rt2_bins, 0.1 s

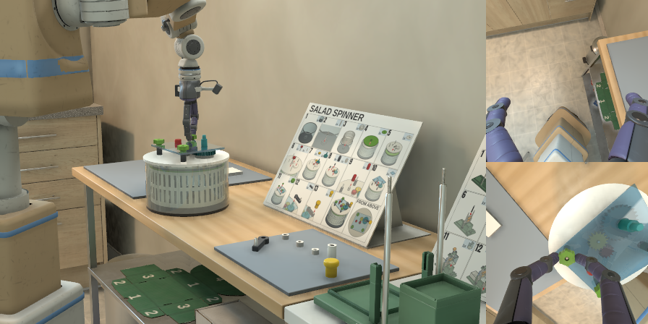R 506 -227 181, 1 0 -100, -98 -21 -1, 23, tips 0 -20 147, 0 20 147. L 419 273 251, 34 30 -89, 67 -74 0, 126, tips 0 95 133, 0 -94 134. Base. Camera -1197 -1069 500, 91 37 -21, 37 -93 -1

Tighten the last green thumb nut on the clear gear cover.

0 128 128 128 128 129 86 243 128 133 125 128 122 125 128 128 128 128 128 128 0 128 128 128 128 128 128 128 128 128
